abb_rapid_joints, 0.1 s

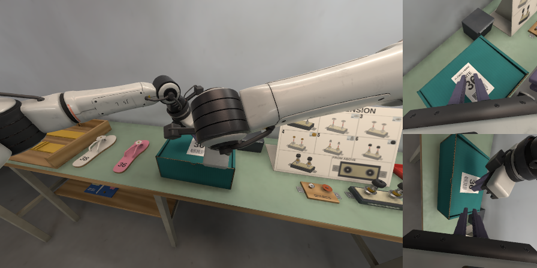R joints 121 14 -102 116 -108 88 20, 490 -31 208, 70 -10 -70, 70 -10 71, 14. L joints 99 27 -92 84 -89 66 14, 597 36 136, 33 -33 -89, -70 -71 0, 24. Torso joints 242. Base. Head 4 34. Camera 158 5 469, 82 5 -57, 6 -100 0
T_ROB_R: MoveAbsJ [121.1,14.2,-101.9,115.7,-107.7,87.8,19.9], vmax, fine, tool0;
T_ROB_R: g_MoveTo 14.0;
T_ROB_L: MoveAbsJ [98.5,26.6,-92.0,83.8,-88.9,65.7,13.7], vmax, fine, tool0;
T_ROB_L: g_MoveTo 23.8;
Set_torso [242.2];
Set_base [0.0,0.0,0.0];
Set_head [3.6,34.5];

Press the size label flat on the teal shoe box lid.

T_ROB_R: MoveAbsJ [122.0,21.0,-99.4,115.1,-101.5,87.2,11.8], vmax, fine, tool0;
T_ROB_R: g_MoveTo 54.0;
T_ROB_L: MoveAbsJ [97.7,26.7,-92.3,83.7,-89.2,65.1,13.4], vmax, fine, tool0;
Set_base [-0.2,0.0,0.0];
Set_head [3.7,34.6];
